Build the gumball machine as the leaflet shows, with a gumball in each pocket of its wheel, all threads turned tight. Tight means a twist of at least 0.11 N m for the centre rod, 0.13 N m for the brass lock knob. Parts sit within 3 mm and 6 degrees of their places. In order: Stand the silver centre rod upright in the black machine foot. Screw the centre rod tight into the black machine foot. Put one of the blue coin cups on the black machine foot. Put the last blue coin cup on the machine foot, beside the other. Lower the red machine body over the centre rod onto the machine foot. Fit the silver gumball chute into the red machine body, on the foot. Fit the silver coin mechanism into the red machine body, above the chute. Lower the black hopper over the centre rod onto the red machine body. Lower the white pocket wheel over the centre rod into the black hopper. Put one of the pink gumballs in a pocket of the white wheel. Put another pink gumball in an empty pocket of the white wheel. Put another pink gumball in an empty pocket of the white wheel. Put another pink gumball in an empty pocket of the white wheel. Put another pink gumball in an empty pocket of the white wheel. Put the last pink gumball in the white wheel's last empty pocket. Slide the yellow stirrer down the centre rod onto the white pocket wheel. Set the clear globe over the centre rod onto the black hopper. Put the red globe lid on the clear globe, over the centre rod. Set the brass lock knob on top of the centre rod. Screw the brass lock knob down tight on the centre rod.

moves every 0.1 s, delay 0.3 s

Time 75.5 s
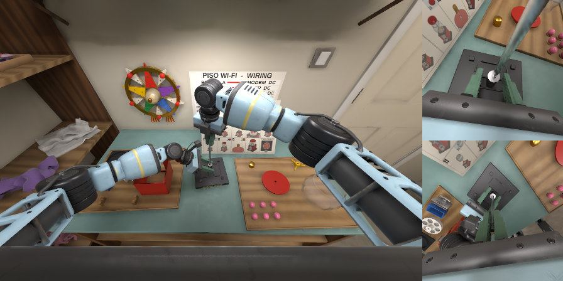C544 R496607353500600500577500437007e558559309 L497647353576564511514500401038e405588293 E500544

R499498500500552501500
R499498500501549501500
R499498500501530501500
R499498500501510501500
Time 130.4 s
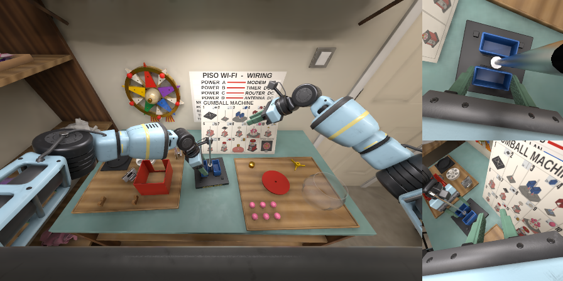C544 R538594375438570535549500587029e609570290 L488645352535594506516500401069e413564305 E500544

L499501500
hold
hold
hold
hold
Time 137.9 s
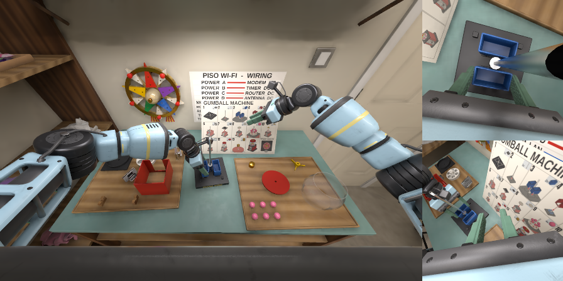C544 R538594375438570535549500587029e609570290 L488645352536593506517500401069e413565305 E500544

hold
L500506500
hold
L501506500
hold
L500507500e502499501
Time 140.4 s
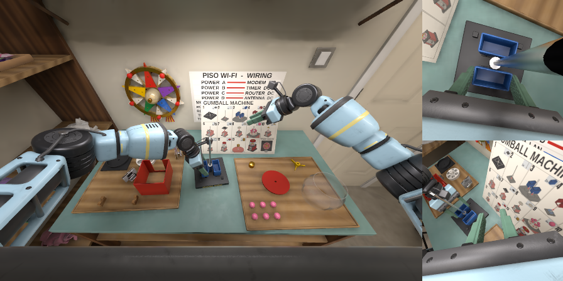C544 R538594375438570535549500587029e609570290 L488645352536593506517500401069e413564305 E500544

L501504502
L502504501
L502504499
L502504498
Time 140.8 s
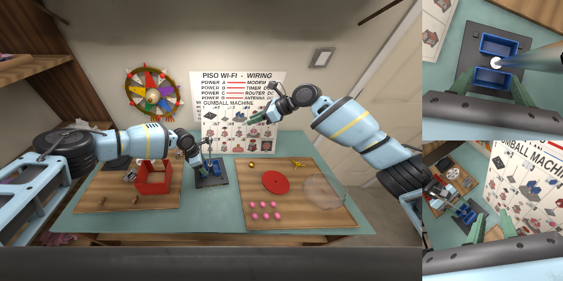C544 R538594375438570535549500587029e609570290 L488645352536593506517499401069e413564306 E500544

L500504497
L499504496
L498504497
L498505498
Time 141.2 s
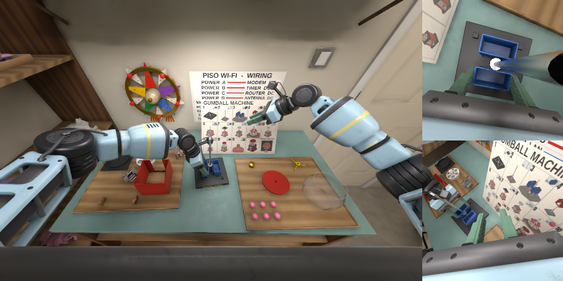C544 R538594375438570535549500587029e609570290 L489645352536593507517500401069e413564305 E500544

L498505499
L499507499
L499508499
hold
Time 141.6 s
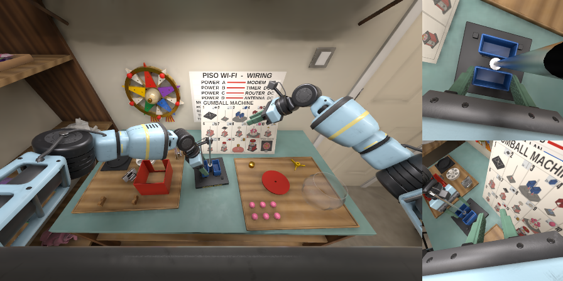C544 R538594375438570535549500587029e609570290 L489645352536593506517500401069e413564305 E500544

hold
L498505499
L498502499
L498499499
L497497499
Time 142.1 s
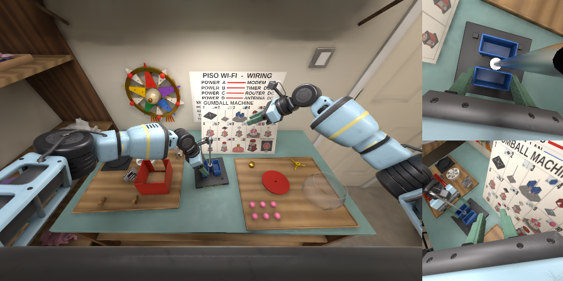C544 R538594375438570535549500587029e609570290 L489645352537593506517500401069e413565305 E500544

hold
hold
L500500500
hold
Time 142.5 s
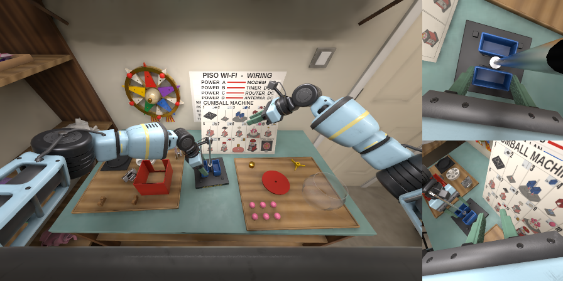C544 R538594375438570535549500587029e609570290 L488644351535593506517500401069e412564305 E500544

hold
L500500500500501500500
hold
L500502499500501500500
L500503499
L500503500
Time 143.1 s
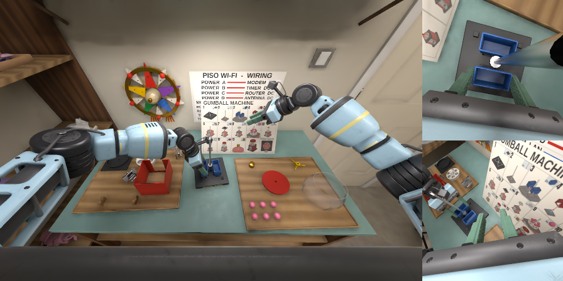C544 R538594375438570535549500587029e609570290 L488644352535593506516500401069e412564305 E500544

L501503500
hold
L499502500
L498502500
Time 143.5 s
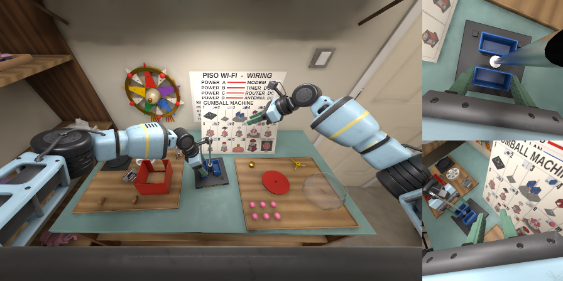C544 R538594375438570535549500587029e609570290 L488645352535593506516500401069e413564305 E500544

L497503500
L499503500
L500503500
L501504500
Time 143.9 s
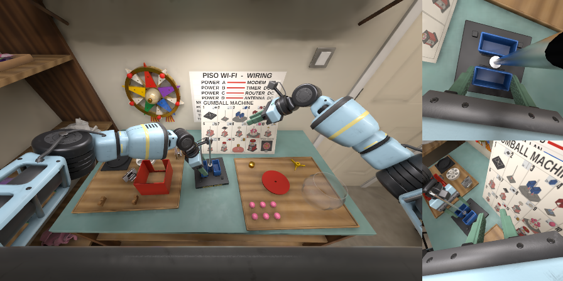C544 R538594375438570535549500587029e609570290 L488645352536593505516500401069e412565305 E500544

hold
hold
L500504500
L500505500
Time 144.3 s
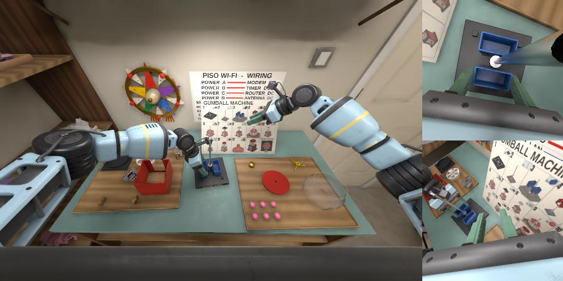C544 R538594375438570535549500587029e609570290 L488645352536593505515500401069e413565305 E500544

L500506500
hold
hold
L500504501
L500502501
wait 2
L500502501
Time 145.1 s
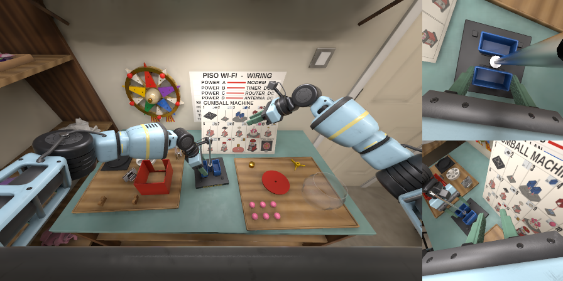C544 R538594375438570535549500587029e609570290 L488645352536593505515499401069e413565305 E500544

hold
L500502500
hold
L498499500
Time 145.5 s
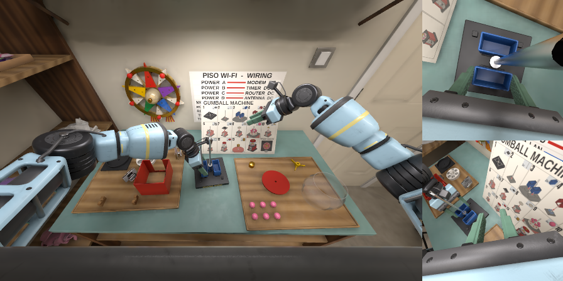C544 R538594375438570535549500587029e609570290 L488645352536593505515500401069e413565305 E500544

hold
L499500501
L499501502
L500501502e503497501
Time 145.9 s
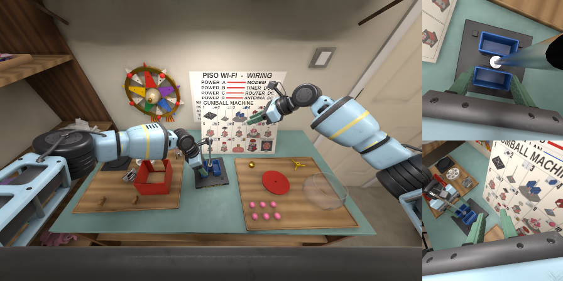C544 R538594375438570535549500587029e609570290 L488646352535593506516500401069e412565305 E500544

L501500501
L501500500
L500501500
L500502499
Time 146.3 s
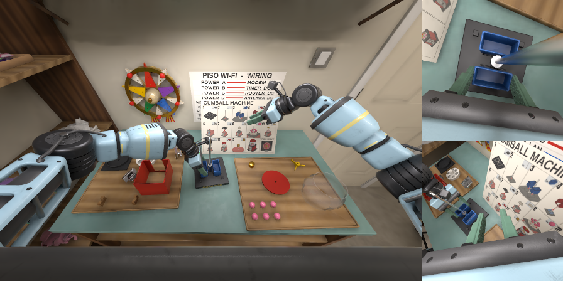C544 R538594375438570535549500587029e609570290 L488646352535593505515500401069e413564305 E500544

L500504499
hold
L500501500
hold
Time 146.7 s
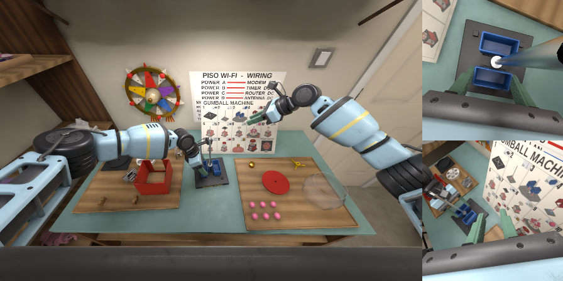C544 R538594375438570535549500587029e609570290 L488646352535593506515500401069e413565305 E500544

hold
L500500500500500500510
hold
hold
hold
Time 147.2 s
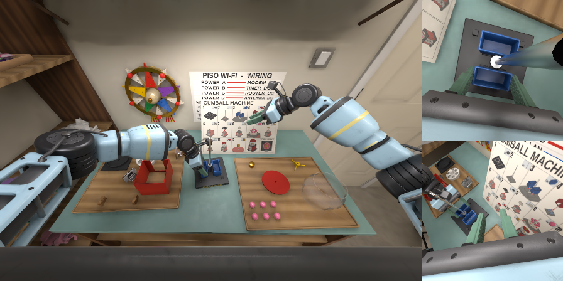C544 R538594375438570535549500587029e609570290 L488647352535593506515500401073e413565305 E500544

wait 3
L499488500
L496476499500500501494
L487471494500501504500
L477475487499501508489
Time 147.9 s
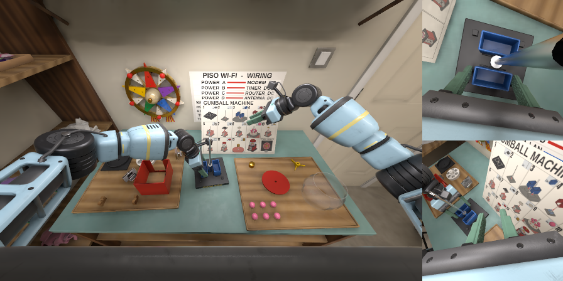C544 R538594375438570535549500587029e609570290 L487643352535593506516500401079e413564305 E500544

L468480482498502513500e485471498
L462486479498502517490e488471498
L459489477498502519500e488474496
L458491476498503519491e489478496
